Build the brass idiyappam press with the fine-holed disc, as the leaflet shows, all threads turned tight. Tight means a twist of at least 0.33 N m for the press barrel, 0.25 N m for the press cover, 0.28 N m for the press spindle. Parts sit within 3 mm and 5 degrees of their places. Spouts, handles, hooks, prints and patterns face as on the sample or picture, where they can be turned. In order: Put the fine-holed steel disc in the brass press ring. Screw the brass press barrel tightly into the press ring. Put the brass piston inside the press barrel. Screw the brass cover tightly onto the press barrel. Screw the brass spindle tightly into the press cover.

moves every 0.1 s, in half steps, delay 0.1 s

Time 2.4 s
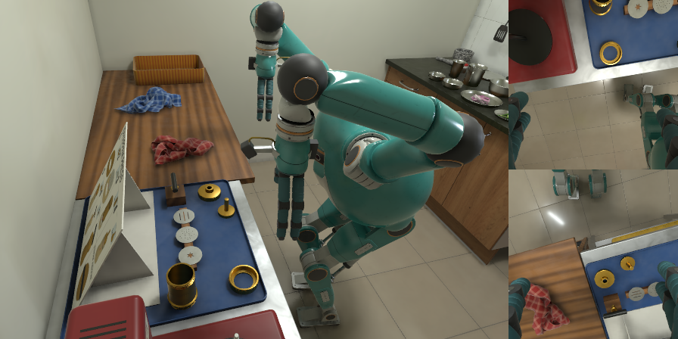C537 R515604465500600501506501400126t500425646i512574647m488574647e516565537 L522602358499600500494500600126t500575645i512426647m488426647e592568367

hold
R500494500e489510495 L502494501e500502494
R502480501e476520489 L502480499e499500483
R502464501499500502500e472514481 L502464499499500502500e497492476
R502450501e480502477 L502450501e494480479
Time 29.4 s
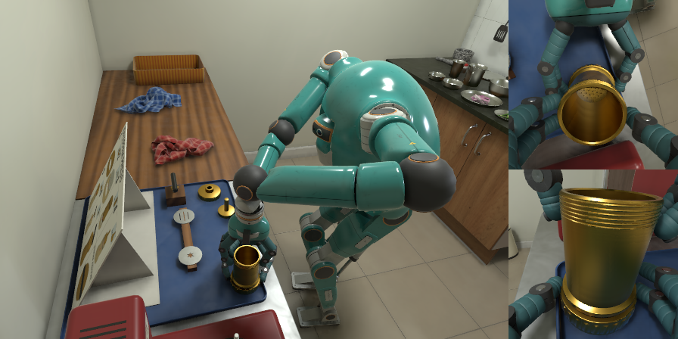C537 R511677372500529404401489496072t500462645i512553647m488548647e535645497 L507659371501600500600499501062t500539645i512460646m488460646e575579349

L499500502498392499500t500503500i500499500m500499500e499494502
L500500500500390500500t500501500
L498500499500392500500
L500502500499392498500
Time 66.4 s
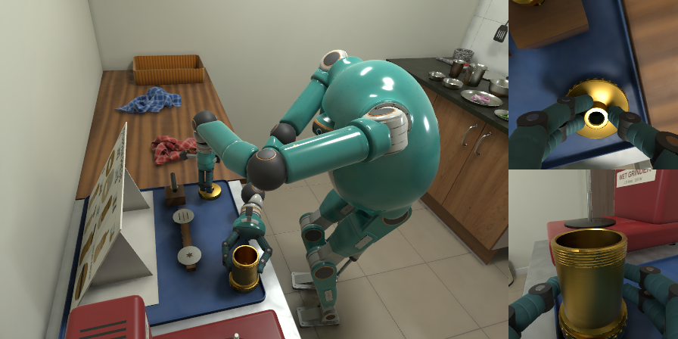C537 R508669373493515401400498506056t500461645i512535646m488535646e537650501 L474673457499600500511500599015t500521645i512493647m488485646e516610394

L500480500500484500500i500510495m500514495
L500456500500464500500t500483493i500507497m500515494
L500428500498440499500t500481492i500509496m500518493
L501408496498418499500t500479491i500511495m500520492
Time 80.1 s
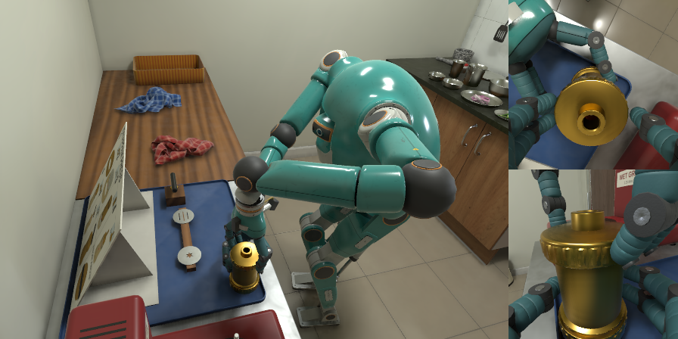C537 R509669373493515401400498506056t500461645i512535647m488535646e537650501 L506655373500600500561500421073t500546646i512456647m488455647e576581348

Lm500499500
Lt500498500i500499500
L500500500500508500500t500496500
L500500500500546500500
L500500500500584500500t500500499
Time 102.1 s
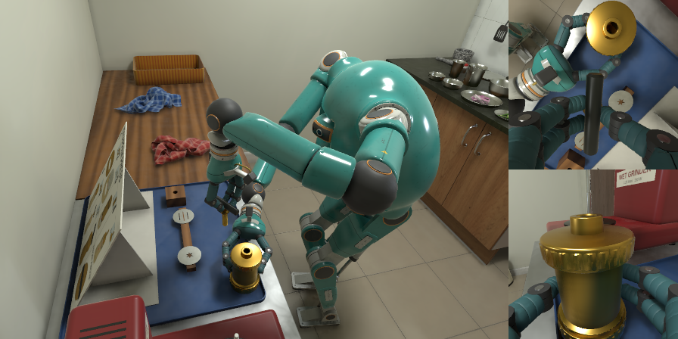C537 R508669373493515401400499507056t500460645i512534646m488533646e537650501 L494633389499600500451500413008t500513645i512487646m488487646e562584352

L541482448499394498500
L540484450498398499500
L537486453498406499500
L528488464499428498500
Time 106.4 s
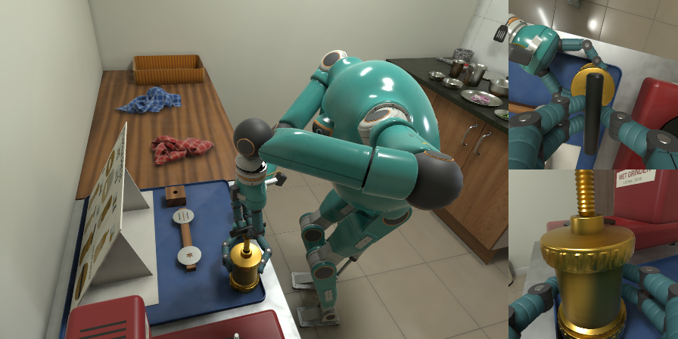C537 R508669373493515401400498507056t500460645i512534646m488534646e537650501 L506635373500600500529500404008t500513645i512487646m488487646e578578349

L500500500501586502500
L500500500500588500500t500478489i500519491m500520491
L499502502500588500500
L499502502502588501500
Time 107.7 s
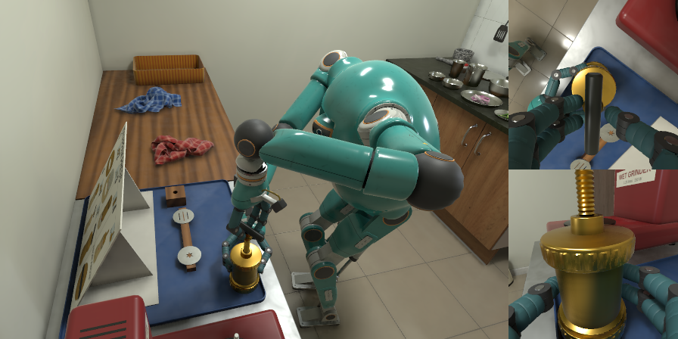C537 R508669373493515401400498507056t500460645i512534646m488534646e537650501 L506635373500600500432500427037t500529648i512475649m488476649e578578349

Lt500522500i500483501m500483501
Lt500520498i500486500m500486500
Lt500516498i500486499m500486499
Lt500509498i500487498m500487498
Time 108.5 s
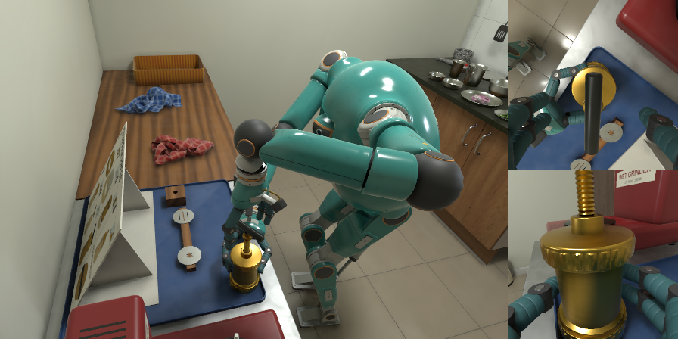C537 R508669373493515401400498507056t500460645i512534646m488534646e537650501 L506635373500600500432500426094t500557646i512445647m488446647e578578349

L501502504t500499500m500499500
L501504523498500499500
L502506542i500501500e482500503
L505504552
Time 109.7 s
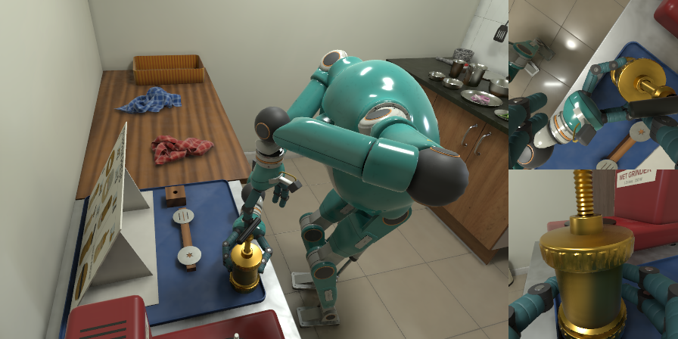C537 R509669373493515401400498506056t500460645i512534646m488534646e537650501 L519637389500600500432500427096t500558645i512445647m488445647e584574349

L524504436
L489504432
L459504444
L437506473t500504500
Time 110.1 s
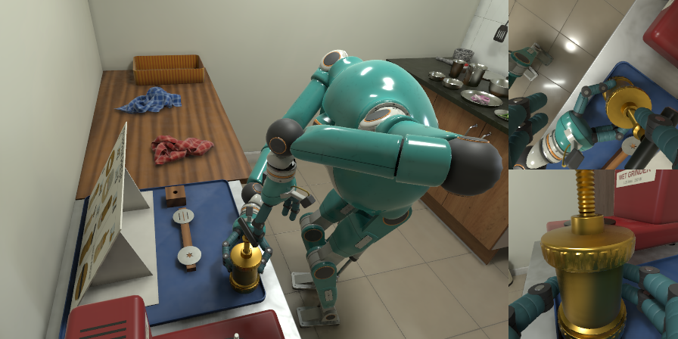C537 R508669373493515401400498507056t500460645i512534646m488534646e537650501 L519638377501600500432500427090t500552646i512445647m488445647e589572350

L433508507
L448506541t500505500
L471504560t500504500
L505504564t500503500
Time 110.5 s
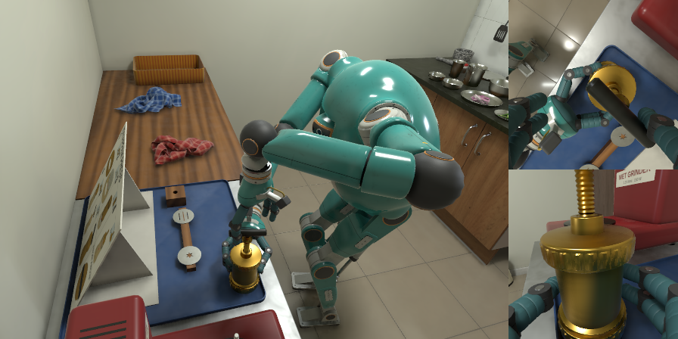C537 R508669373493515401400499507056t500460645i512534646m488534646e537650501 L508639383501600500432500426096t500558645i512445647m488445647e576579349

L537504557
L560504529t500498500
L568504498t500495500
L555504462t500494501
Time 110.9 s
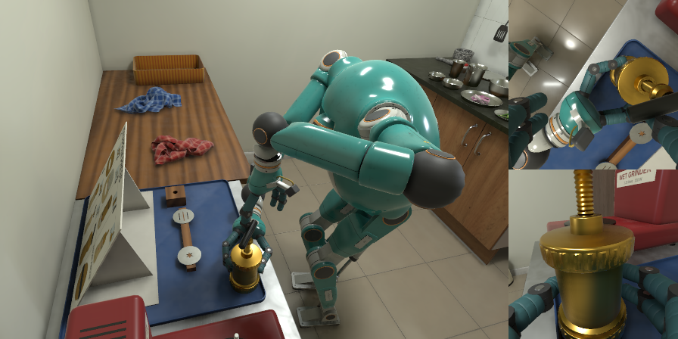C537 R509669373493515401400498506056t500460645i512534646m488534646e537650501 L518640389500600500432500427098t500560645i512445647m488445647e582575349

L533504439t500494501
L498504432t500497500
L466504440
L442506465t500503499
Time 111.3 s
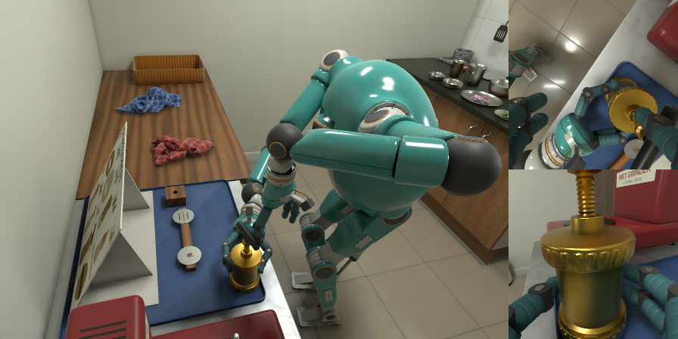C537 R508669373493515401400498507056t500460645i512534646m488534646e537650501 L519641377500600500432500427089t500551646i512445647m488445647e589571350

L432506496t500505500
L443506531t500506500
L464506556t500505500
L499504566t500504499
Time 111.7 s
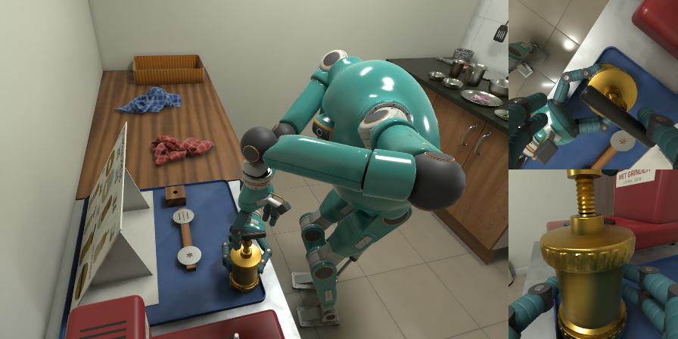C537 R508669373493515401400499507056t500460645i512534646m488534646e537650501 L508642382501600500432500426095t500557646i512445647m488445647e576579349

L529504561
L555504538t500499500
L567504506t500496501
L561502471t500494501
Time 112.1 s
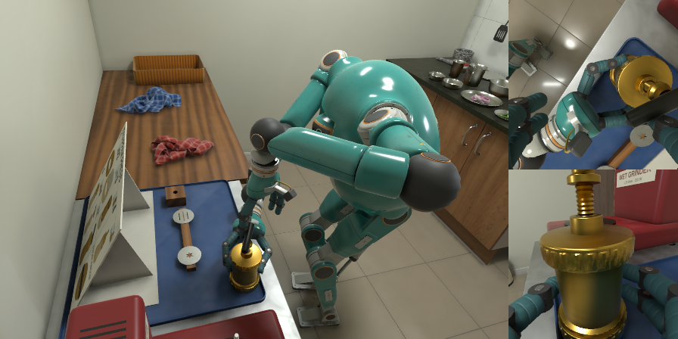C537 R509669373493515401400498506056t500460645i512534646m488534646e537650501 L517643390500600500432500427099t500561645i512445647m488445647e581576349

L542504446t500493501
L508504433e539484503
L474504434
L446504456
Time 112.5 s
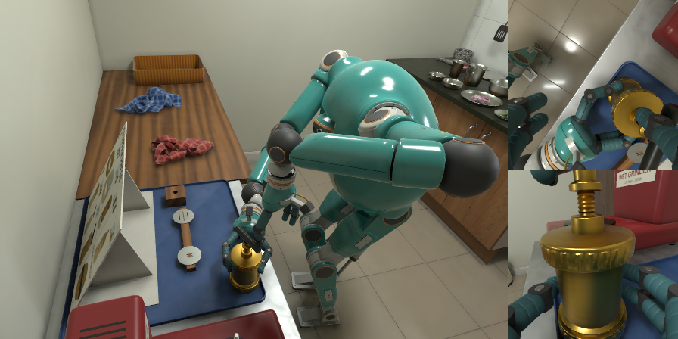C537 R508669373493515401400499507056t500460645i512534646m488534646e537650501 L520644378500600500431500427090t500552646i512445647m488445647e589572350

L435508487t500504500
L439508523t500505500
L455506551t500505499
L488504565t500504499
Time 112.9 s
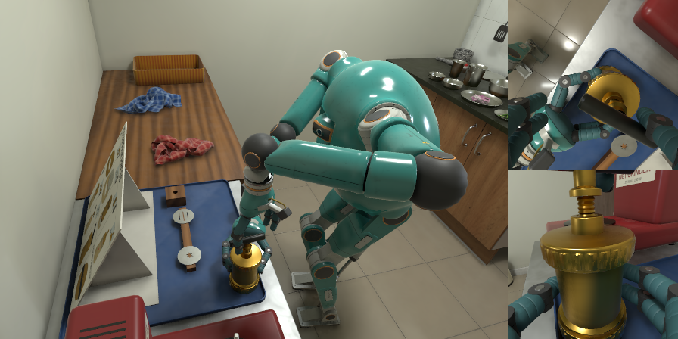C537 R508669373493515401400499507056t500460645i512534646m488534646e537650501 L508645381501600500432500426094t500556646i512445647m488445647e576579349

L523504563
L550504542t500499500
L564504515t500496501
L565504480t500495501
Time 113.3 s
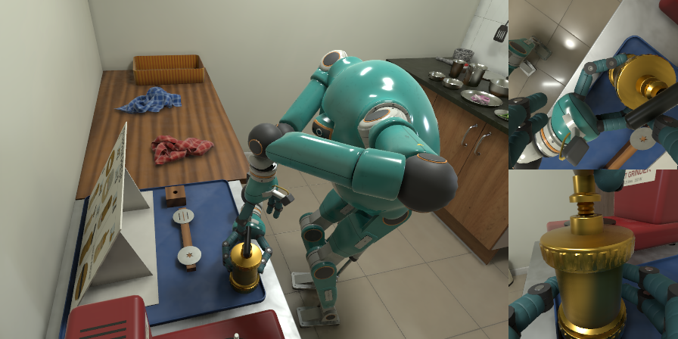C537 R509669373493515401400498507056t500460645i512534646m488534646e537650501 L516646390500600500432500427099t500561645i512445647m488445647e579577349

L552502453t500494501
L530502451
L510502459t500499500
L521500465
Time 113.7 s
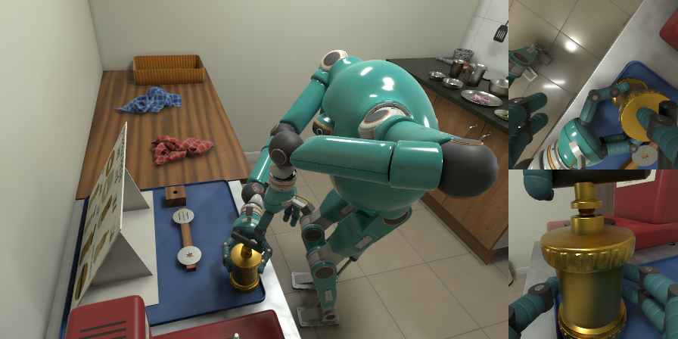C537 R508669373493515401400498507056t500460645i512534646m488534646e537650501 L524647381500600500431500427091t500553646i512445647m488445647e590571350

L534496464t500502500
L506494452t500502500
L464498441t500502500
L425502456
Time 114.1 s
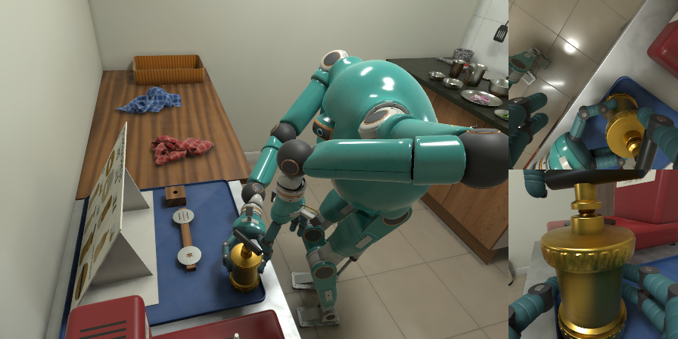C537 R509669373493515401400498507056t500460645i512534646m488534646e537650501 L524646371500600500432500427093t500555646i512445647m488445647e594569351

L409502483
L419502511
L438500525
L467500519
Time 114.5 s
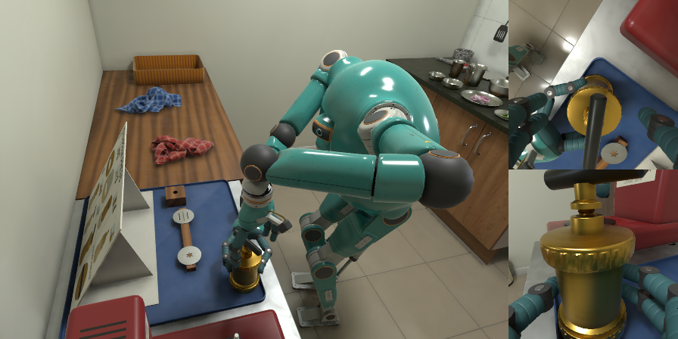C537 R508669373493515401400498507056t500460645i512534646m488534646e537650501 L507646372501600500432501427094t500556646i512445647m488445647e578579348

L489500507
hold
hold
Lt500490500i500509500m500509500
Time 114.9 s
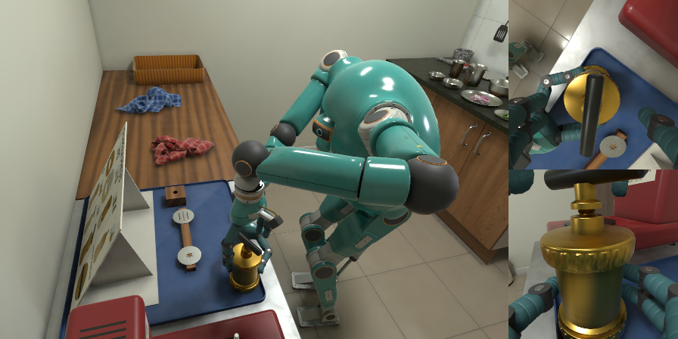C537 R508669373493515401400498507056t500460645i512534646m488534646e537650501 L506646372501600500432500427094t500556646i512445647m488445647e577580348

Lt500476500i500518500m500518500
Lt500479501i500515501m500516501
Lt500479500i500518499m500518499
Lt500481499i500516499m500517499
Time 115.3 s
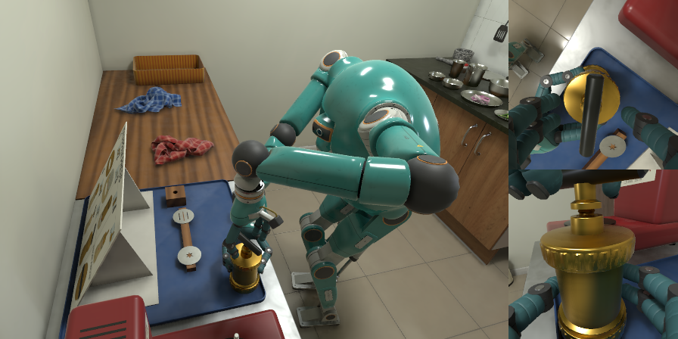C537 R508669373493515401400498507056t500460645i512534646m488534646e537650501 L506646372500600500432500427055t500534647i512462647m488462647e577580348

Lt500481498i500516498m500516498
Lt500482497i500514498m500514498
Lt500483496i500513498m500513498
Lt500484496i500512498m500513498
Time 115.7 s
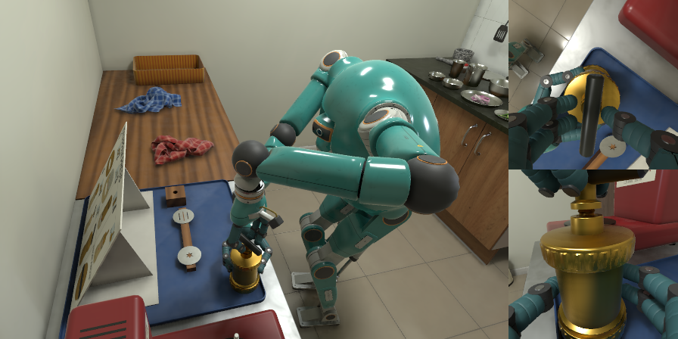C537 R509669373493515401400498507056t500460645i512534646m488534646e537650501 L506646372500600499432500427016t500513644i512480645m488480645e577580348

Lt500484495i500512498m500512498
Lt500483494i500512498m500512497
Lt500482494i500512498m500513497
L501500502500504500500t500497499i500499501m500501500
L501502502500528500500t500489494i500507497m500508497
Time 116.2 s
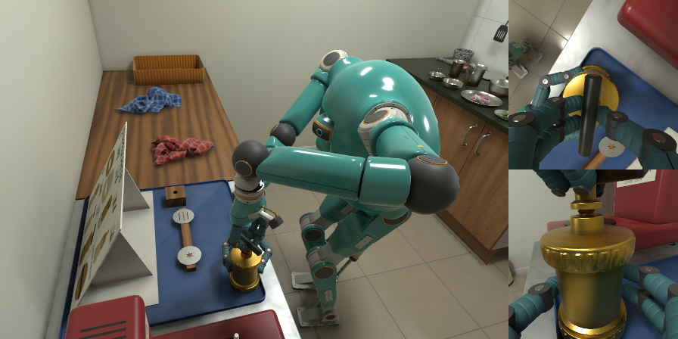C537 R509669373493515401400498507056t500460645i512534646m488534646e537650501 L506646372500600499432500427009t500509646i512484646m488483646e577579348

L501504502502556501500t500480488i500514494m500516494
L501504502502570501500t500477486i500518492m500517493
L502502501502572499500t500477487i500519492m500517493
L504502501501572498500
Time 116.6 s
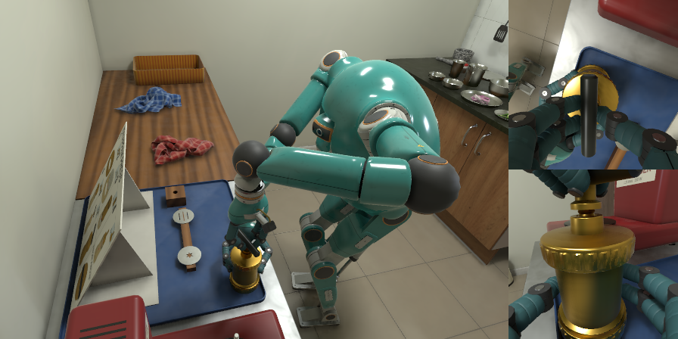C537 R509669373493515401400499507056t500460645i512534646m488534646e537650501 L505646372499600499412499453008t500509644i512483646m488484646e577579348

L504502501500572500500
L504500501500572500500
L504500499501572498500
L504502499501572498500
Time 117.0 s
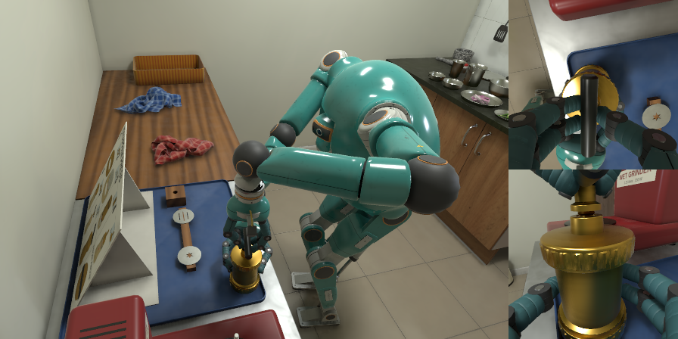C537 R509669373493515401400498507056t500460645i512534646m488534646e537650501 L505646373499600499400499509008t500509644i512483646m488484646e577580348

L505502497501572498500
L505502497501572498500
L503502497501568498500
L503502497500544500500
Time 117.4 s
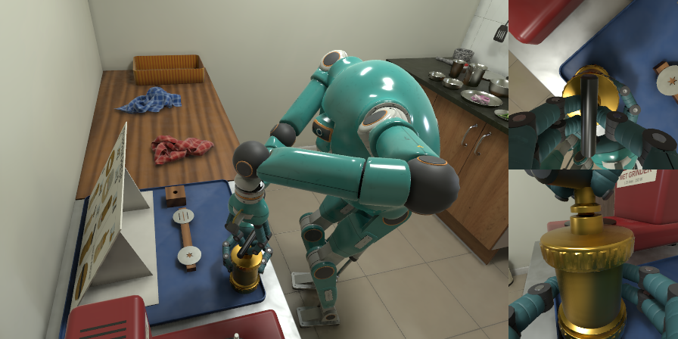C537 R509669373493515401400498506056t500460645i512534646m488534646e537650501 L505647373499600500418499558008t500509644i512483646m488484646e577580348

hold
hold
L504500495
L504500495499504498500
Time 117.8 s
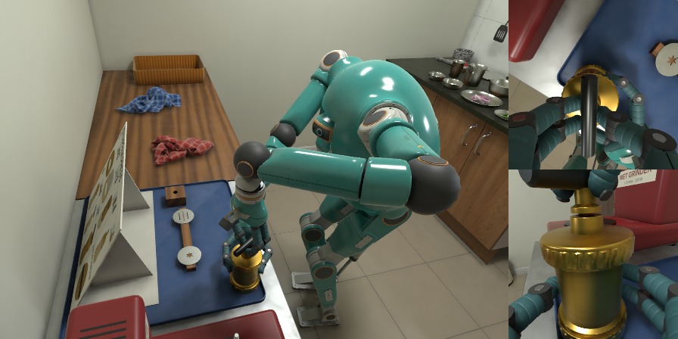C537 R509669373493515401400498507056t500460645i512534646m488534646e537650501 L505647373498600500426499568008t500509644i512484646m488484646e578580348

L504500495499516498500
L503500497501530498500
L503500497500536500500
L504500495498538499500
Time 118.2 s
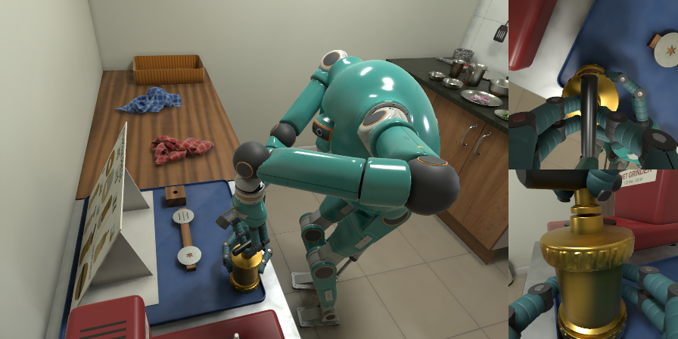C537 R509669373493515401400498507056t500460645i512534646m488534646e537650501 L505647373499600501440499580008t500509644i512483646m488484646e578580348

L504500495498538499500
L502500494501536498500
L502500494501524498500
L501500496498510499500
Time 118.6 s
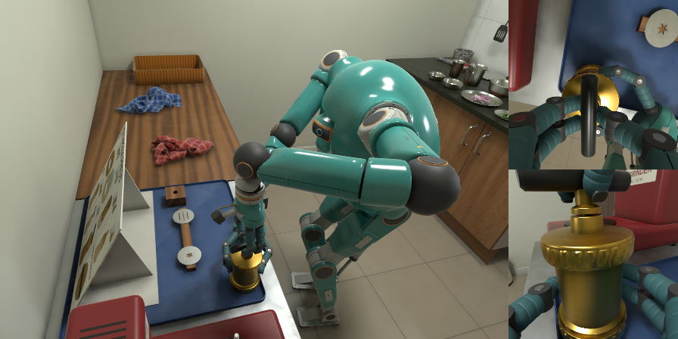C537 R509669372493515401400498507056t500460645i512534646m488534646e537650500 L506647373499600501460499592008t500509644i512484646m488484646e577580348

hold
hold
L502500494498516499500
L502500494498532499500
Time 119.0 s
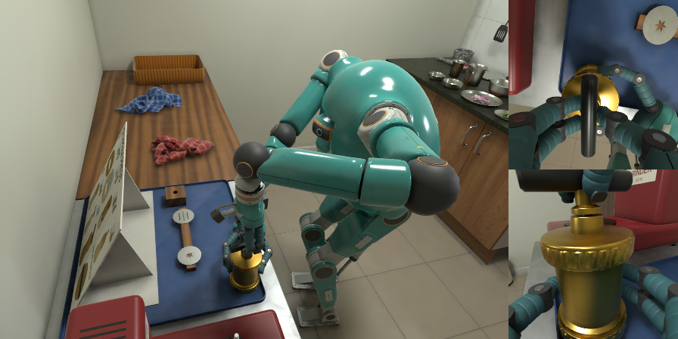C537 R509669373493515401400498507056t500460645i512534646m488534646e537650501 L506647373499600501465499594008t500509644i512484646m488484646e577580348

L502500494500538500500
L502500494500538500500
L502498494498538499500
L502498494498536499500
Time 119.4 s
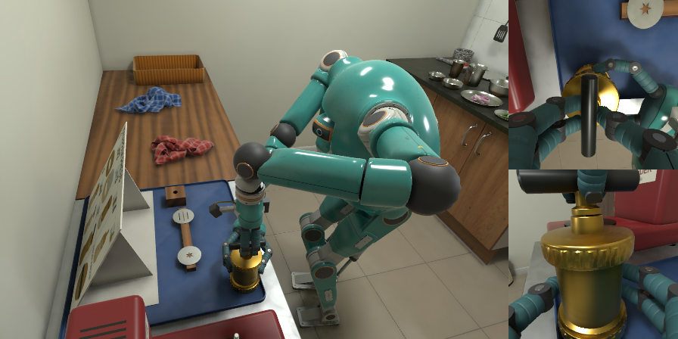C537 R509669372493515401400498507056t500460645i512534646m488534646e537650500 L506647373499600501491499600008t500509644i512483646m488484646e578580348

L501500496498522499500
L500498494498508499500
hold
hold
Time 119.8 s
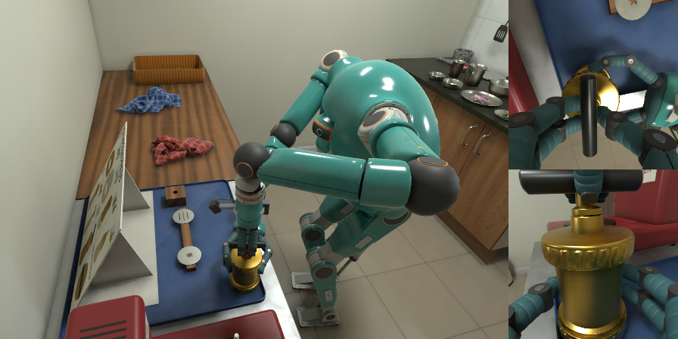C537 R509669372493515401400498507056t500460645i512534646m488534646e537650500 L506647373499600501501499600008t500509644i512483646m488484646e577580348

L501498496498524499500
L501500496500546500500t500478488i500520491m500516494
L501498496500556500500
L500498494498552499500
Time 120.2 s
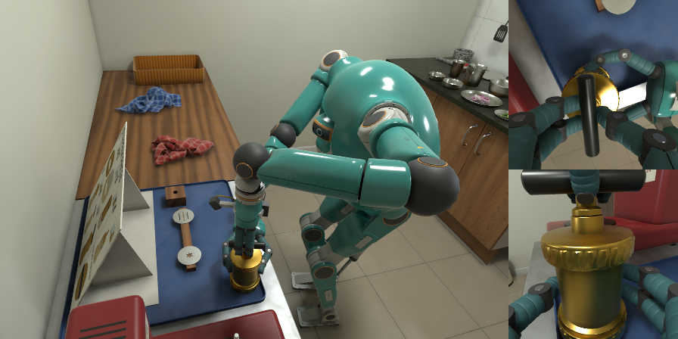C537 R509669372493515401400499507056t500460645i512534646m488534646e537650500 L506647373500600502521499598008t500509645i512483646m488485645e577580348

L499498496498534501500m500513495
L499498496
hold
hold
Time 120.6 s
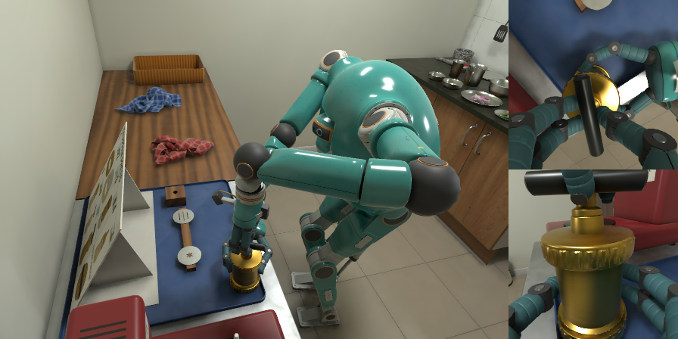C537 R509669372493515401400499507056t500460645i512534646m488534646e537650500 L506647373500600501539499592009t500510645i512482646m488486646e578580348

R500500500500500500500 L500500500500500500500
hold
hold
hold
R500500500500500500500 L500500500500500500500
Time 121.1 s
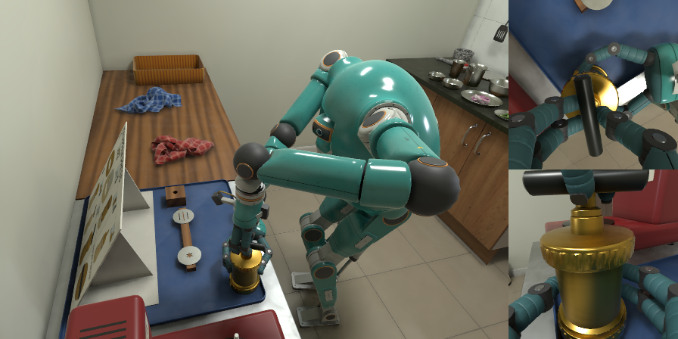C537 R508669372492515402400499508056t500460645i512534646m488534646e537650500 L506647373500600502538499592008t500510645i512482646m488486646e578580348

hold
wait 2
Li500522490
Rt500515498i500490499m500490499 L501498498t500488495i500512496m500507498
Rt500499500i500499500m500499500 L500498494498504499500t500500499i500501500m500501500
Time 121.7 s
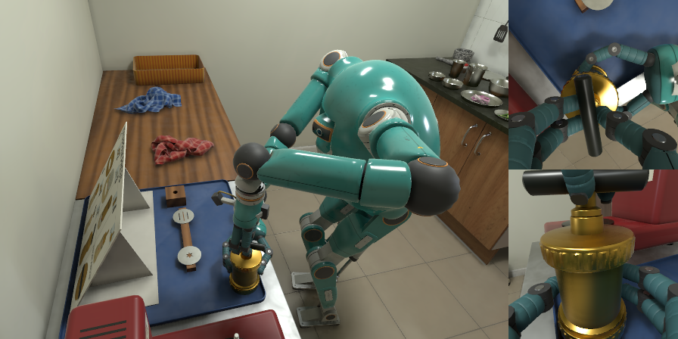C537 R508669372491515402400499509057t500460645i512534646m488534646e537650500 L506647373500600502537498593009t500510645i512482646m488486646e578580348

Rt500499500i500501500m500501500 L498496493t500501500i500499500m500499500
Rt500498500i500503500m500503500 Lt500502500i500497500m500497500
Rt500498500i500504500m500504500 L499492496t500502500i500496500m500496500
Rt500493500i500510500m500510500 L501480498t500510499i500492500m500491500
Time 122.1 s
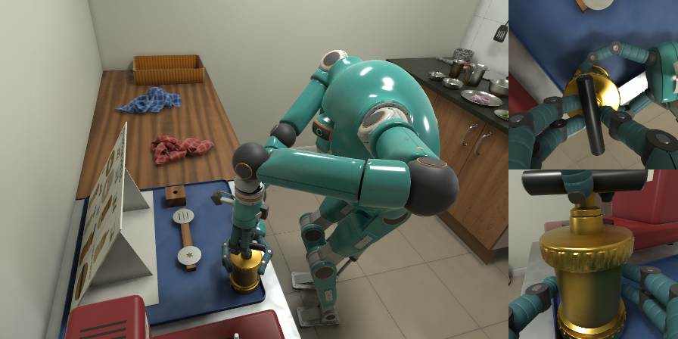C537 R508669372491515402400498508062t500457646i512537646m488536646e537650500 L506647373500600501539499592016t500515646i512479646m488484646e577580348

R500498506t500488500i500513500m500513500 L504458499t500517499i500489500m500488500
R501496517500496500500t500492500 L512434502t500516499i500493500m500491500
R502494528t500497500m500507500 L520430504t500508500i500498500
R503494532i500503500 L526444504
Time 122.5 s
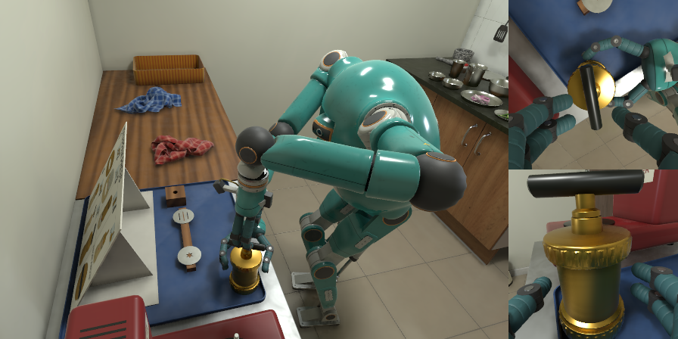C537 R509669375493515401400498507084t500447646i512549647m488548646e534650505 L508635373500600501539500592041t500531645i512471646m488473646e580576349

R505490531e445472544 L530456503
R507486531498498499500t500501500e419430538 L530462503t500499500m500499500
R507480546e409396539 L525468501
R503476559 L518476501
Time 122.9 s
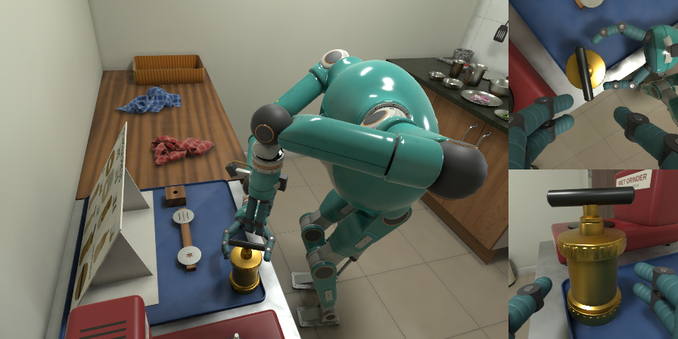C537 R510666383494514401400499506084t500449646i512550647m488550646e518637513 L515626373500600501539499592040t500530645i512472646m488472646e587572350

R504472564 L510486501
R507472559 L504496501
R506472544500500500500
R504480526 L500500500
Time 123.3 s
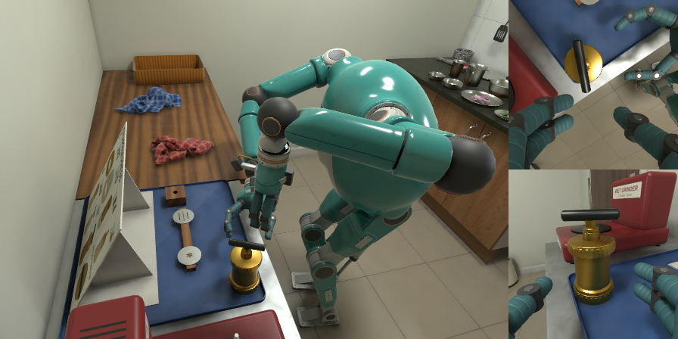C537 R510661396493515401400499507084t500449646i512550647m488550646e509623523 L516624373500600501539499592040t500530645i512472646m488472646e588570350

R502490513
hold
hold
hold
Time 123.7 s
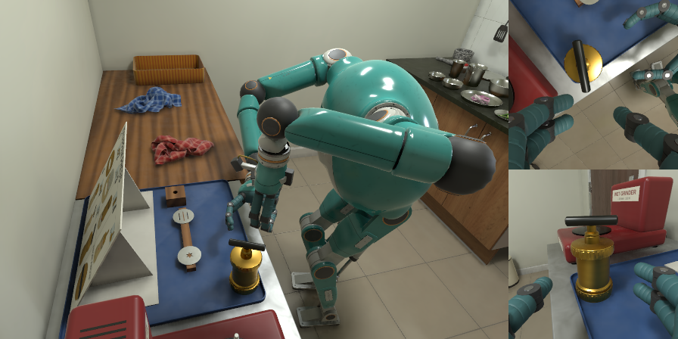C537 R510659398493515401400499507084t500449646i512550647m488550646e508622525 L516624373500600501539499592040t500530645i512472646m488472646e588570350

hold
hold
hold
hold
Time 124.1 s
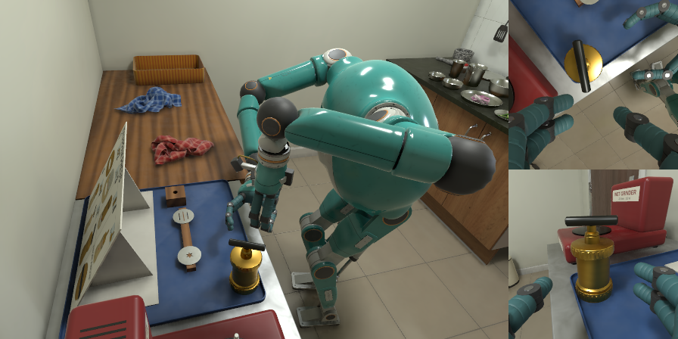C537 R510659397493515401400499507084t500449646i512550647m488550646e508622525 L516624373500600501539499592040t500530645i512472646m488472646e588570350

hold
hold
hold
hold
